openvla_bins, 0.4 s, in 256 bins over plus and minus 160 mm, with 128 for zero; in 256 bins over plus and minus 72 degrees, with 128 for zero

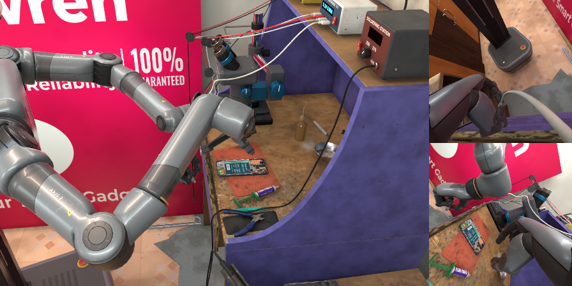R 88 2 1038, 43 59 68, -23 -66 71, 17, tips 17 23 124, 26 70 125, 6 44 75, -13 40 66. L -70 110 1218, 44 62 65, 75 -65 12, 0, tips 18 -35 108, 25 -56 109, 6 -45 63, -14 -43 56. Base. Camera 887, 0 -81 -58

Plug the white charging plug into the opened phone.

150 153 168 129 136 130 47 128 128 128 128 128 128 128 128 128 128 128 128 132 123 124 102 109 107 0 127 128 128 128 128 128 128 128 128 128 128 128 128 128 128
